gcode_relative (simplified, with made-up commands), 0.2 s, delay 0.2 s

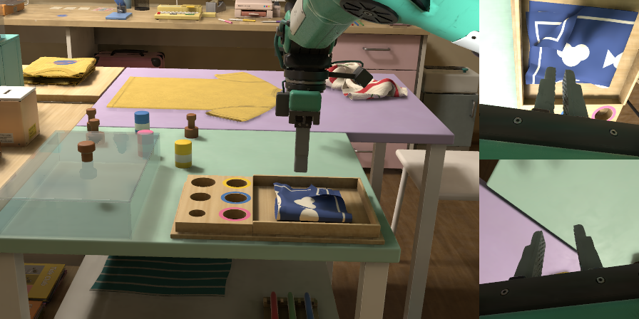R 405 -454 110, 0 0 -100, 71 70 0, 35. L 455 -121 69, 3 13 -99, 17 98 14, 10. Base. Camera 640 801 424, -9 -93 -35, -100 8 2

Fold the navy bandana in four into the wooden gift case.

T2 G91 G1 X-2.3 Y4.1 Z-8.3 A-1.9 B1.1 C-14.6 S9.9
